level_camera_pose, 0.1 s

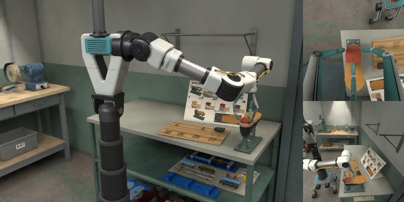R 491 514 1420, -1 100 1, -39 -1 92, 65, tips 0 -39 200, 34 19 200, -34 19 199. Base. Camera 1501, -1 27 96, 100 3 0
R623628605499600501461499592065t500500500i500500500m500500500 B500500500

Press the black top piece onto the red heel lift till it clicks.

Ri501501500
